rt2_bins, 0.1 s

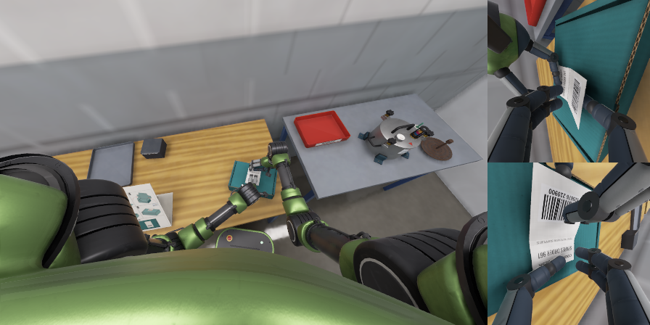R 500 0 101, -5 67 -74, -5 74 67, 14, tips 0 -13 144, 12 18 147, -12 17 147. L 423 -2 116, 80 -7 -60, -60 6 -80, 21, tips 0 22 146, 12 -17 146, -12 -16 146. Base. Camera 93 7 953, 46 6 -89, 12 -99 0

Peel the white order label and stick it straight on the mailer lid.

0 128 128 128 128 128 128 167 128 127 127 128 128 128 128 128 128 128 128 128 128 128 128 201 128 128 128 128 128 128 128 128 128 128 128 128
